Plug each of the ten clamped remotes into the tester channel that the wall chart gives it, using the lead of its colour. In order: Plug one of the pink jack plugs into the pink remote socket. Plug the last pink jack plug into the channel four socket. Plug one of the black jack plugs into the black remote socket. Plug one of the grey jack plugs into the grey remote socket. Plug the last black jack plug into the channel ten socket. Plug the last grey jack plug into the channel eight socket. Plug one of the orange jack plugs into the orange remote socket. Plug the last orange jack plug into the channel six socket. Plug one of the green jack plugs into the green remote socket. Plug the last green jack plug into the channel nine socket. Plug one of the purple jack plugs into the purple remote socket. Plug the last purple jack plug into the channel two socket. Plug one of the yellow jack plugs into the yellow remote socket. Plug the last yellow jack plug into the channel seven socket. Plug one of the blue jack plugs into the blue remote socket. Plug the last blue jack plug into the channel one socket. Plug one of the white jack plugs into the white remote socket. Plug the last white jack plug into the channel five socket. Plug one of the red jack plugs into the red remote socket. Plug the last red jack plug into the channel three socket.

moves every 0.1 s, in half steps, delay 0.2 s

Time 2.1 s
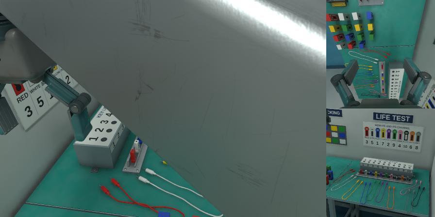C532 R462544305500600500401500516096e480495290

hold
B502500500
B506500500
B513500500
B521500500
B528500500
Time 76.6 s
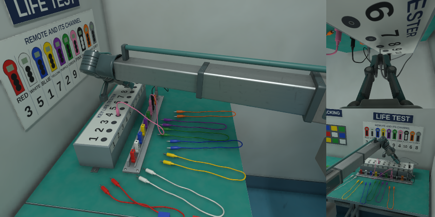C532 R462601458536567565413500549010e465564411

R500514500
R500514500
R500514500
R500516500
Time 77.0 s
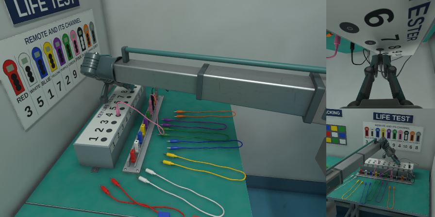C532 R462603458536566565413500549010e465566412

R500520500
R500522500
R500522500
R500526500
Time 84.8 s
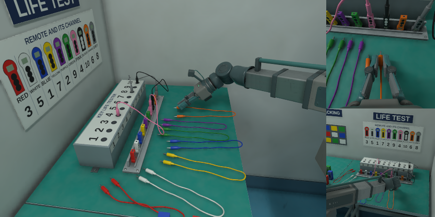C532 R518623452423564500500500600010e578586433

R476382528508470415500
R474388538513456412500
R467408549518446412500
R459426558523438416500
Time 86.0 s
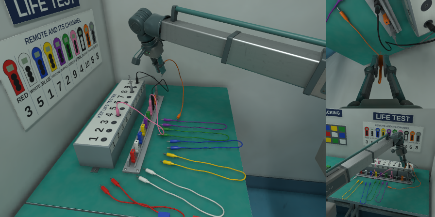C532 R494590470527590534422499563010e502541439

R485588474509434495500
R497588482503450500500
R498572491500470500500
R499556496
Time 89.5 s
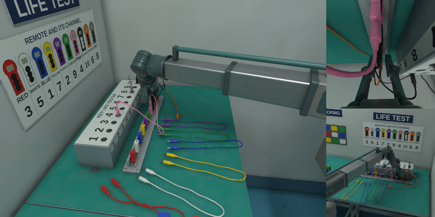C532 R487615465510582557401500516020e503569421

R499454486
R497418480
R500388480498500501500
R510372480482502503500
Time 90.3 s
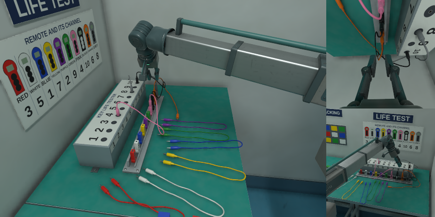C532 R489591461508588546402500518020e505547420

R593506438398508521500
R584532445396508523500
R574558455397508524500
R557586469402508523500
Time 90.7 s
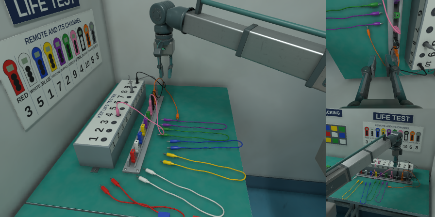C532 R503588451499600496402500522020e521535436

R542600480409506523500
R527602489422506520500
R518594494437506516500
R512576496454504513500
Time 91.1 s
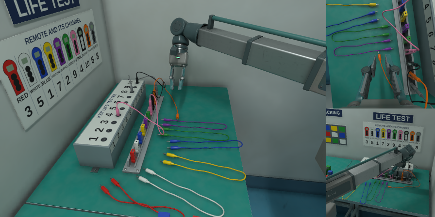C532 R512601446486583446403500525020e536552456

R508558497469502509500
R506534498
hold
hold
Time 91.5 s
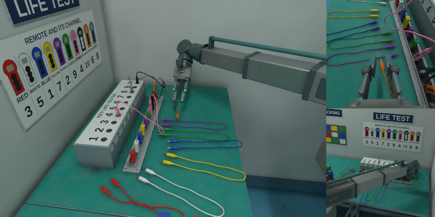C532 R514613445479565427404500528020e542574467

hold
hold
R494526502500502500500
R491550505502506499500
R491574505
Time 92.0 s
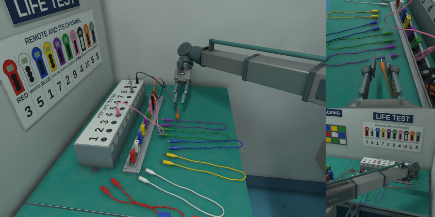C532 R515614445479563426404500527020e543577468

R494578502502506499500
R498566501
R500550500
R500528500
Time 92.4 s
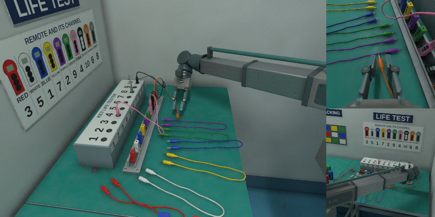C532 R513625445477564427405500530020e543585468

hold
R500504500
hold
hold
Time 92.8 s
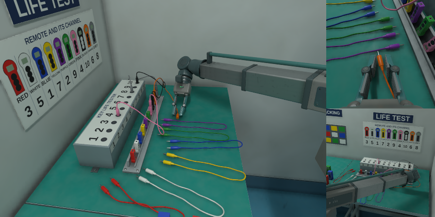C532 R513630445477564427405500531020e543591468

R500500500501500502480
hold
hold
hold
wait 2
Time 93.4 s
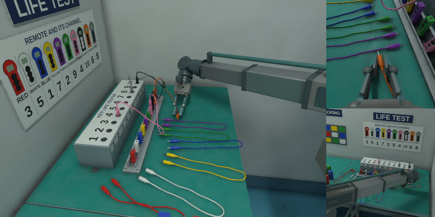C532 R513630445476564427405500531011e543591468

hold
hold
hold
hold
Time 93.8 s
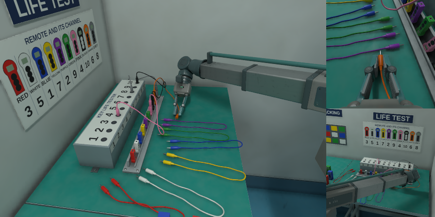C532 R513630445476564427405500531010e543591468

R500478500503500498500
R499454498508500497500
R498420497519500492500
R496398495533498490500
R494376492548498483500
R489362489561500481500
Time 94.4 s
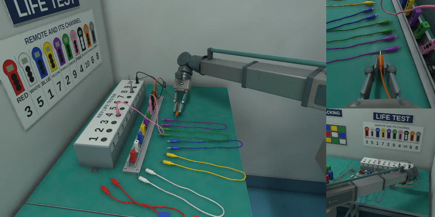C532 R513624445477567430405500531010e542584467

R482354484572502475500
R474354480579502474500
R453368478584502471500
R426384476588504470500
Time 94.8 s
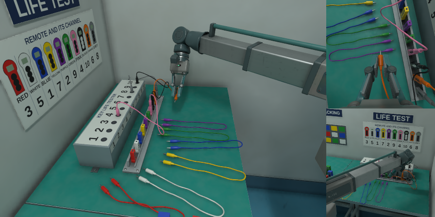C532 R512603444486588454405501531010e537555452

R392416475589504468500
R369444475589506468500
R354470474587506468500
R348486477579506469500
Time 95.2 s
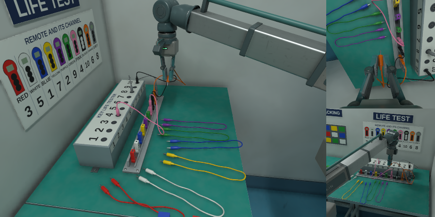C532 R501583440502600501406501533010e520532426

R346498481569506472500
R351512484557506476500
R379548490539506485500
R411582496521504491500
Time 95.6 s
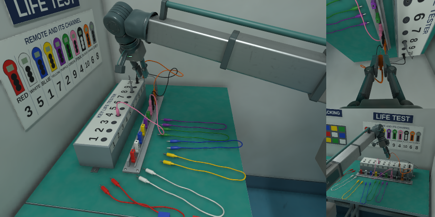C532 R477579436520587545407502537010e488534402

R452600500
R477596500502502499500
R493576501
R500556500
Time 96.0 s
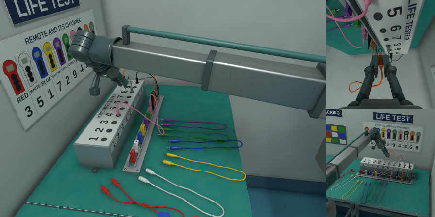C532 R460590435528577558408503540010e468549394

R500534500
R500516500498500501500
hold
hold
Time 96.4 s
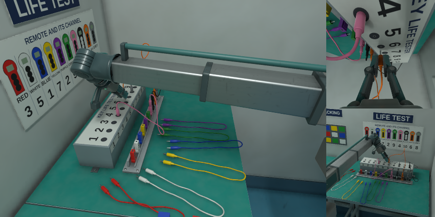C532 R459601435528576558409503541010e467558394

hold
hold
hold
hold
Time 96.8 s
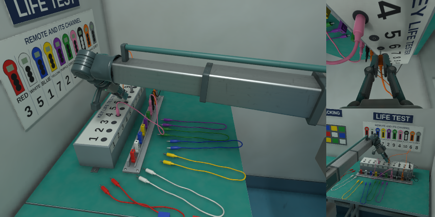C532 R459601435528577558409502541010e467559394

hold
hold
hold
hold
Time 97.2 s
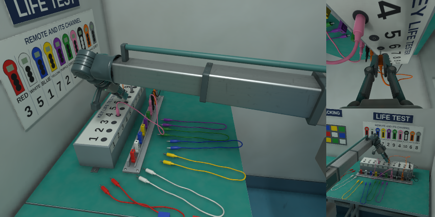C532 R459601435528577558409502541010e467558394

hold
hold
hold
hold
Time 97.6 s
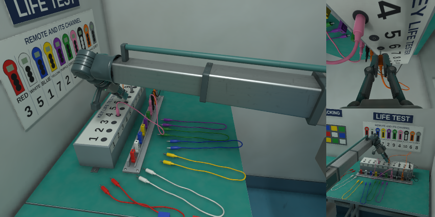C532 R459601435528577558409502541010e467558394

R500502503
R500504503
R500508503
R498512501
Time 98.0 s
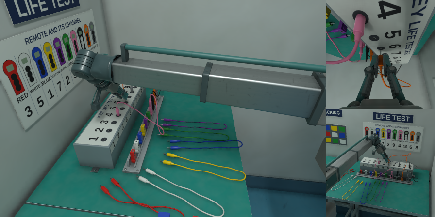C532 R459601435528577558409502541010e467558395

R500514500
R500514500
R500514500
R500514500
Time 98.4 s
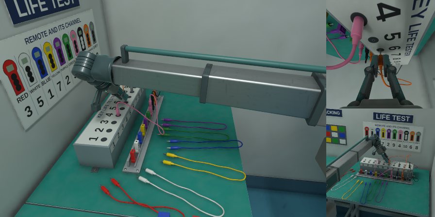C532 R459603435528577558409502541010e467560395

R500518500
R500520500
R500522500
R500522500
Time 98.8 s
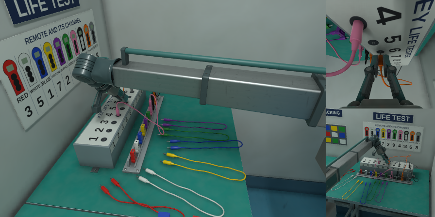C532 R459604435528577558409502541010e467561395

R500526500
R500528500
R500528500
hold
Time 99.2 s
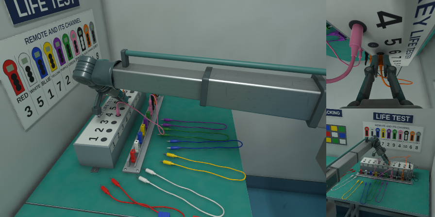C532 R459605435528576559409502541010e466563394

R498502501500500500500
R498502501497500500500
hold
hold
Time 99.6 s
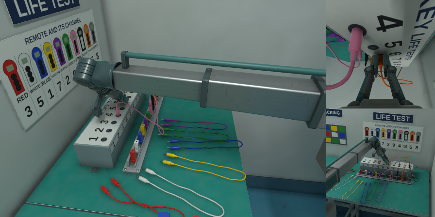C532 R459606435528576559409502541010e466564394

hold
hold
R500502500498500501510
R500502500498500501509
hold
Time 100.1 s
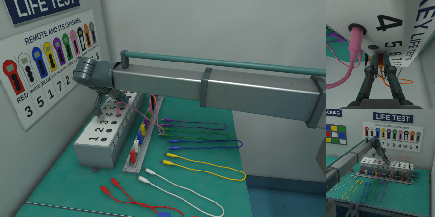C532 R459606435528576559409502541010e467563394

hold
hold
R498484494
R493460485
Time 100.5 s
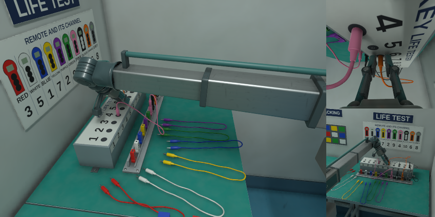C532 R459606435528577558409502541020e467563395

R494422479496502501500
R500390477492506503500
R532388480477520513500
R574410478460538523500
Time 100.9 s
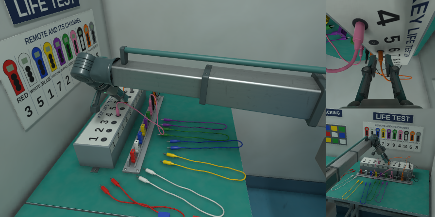C532 R458601433528577558409502541020e466559393

R610446478443554537500
R627472477436562547500
R628490476436568558500
R627498475441570564500
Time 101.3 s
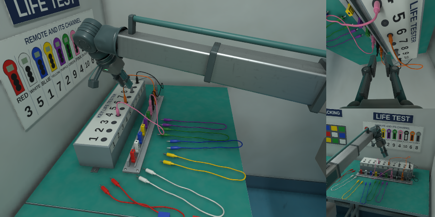C532 R467585430526589538417501555020e475539400

R623506475446570570500
R620516475454570574500
R612536474462568578500
R602560474470568582500
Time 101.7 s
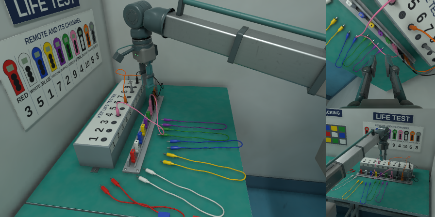C532 R488584426499600499444500583020e509533415

R584586475478568583500
R570604479485566582500
R552608482494558573500
R539602488499550561500
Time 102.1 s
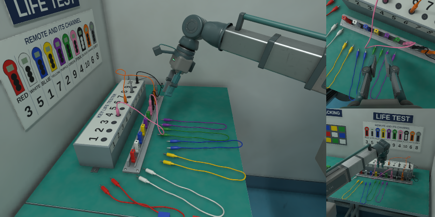C532 R505593422453588490479500598020e551547413

R527584492504538545500
R519568495503526530500
R510544497503516518500
R506524498
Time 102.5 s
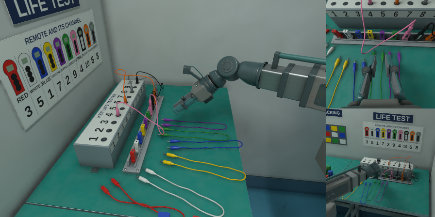C532 R512609419423564506510502600020e575572400

hold
hold
hold
R478508504
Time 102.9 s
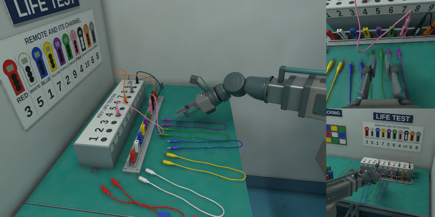C532 R514615419419557513517501599020e579580396

R458518508
R437538511502498499500
R433554512
R449562509
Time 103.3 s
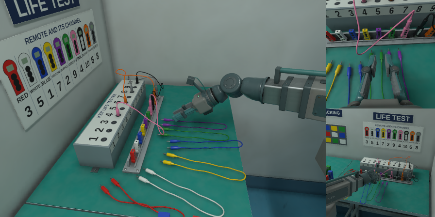C532 R510617420419557513516501599020e577580397

R471562505
R490552503
R498540501
R500524500
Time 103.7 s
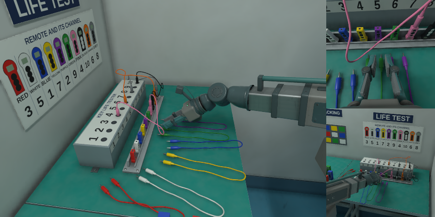C532 R502626421419557513516500599020e568588399

hold
R502504499
hold
hold
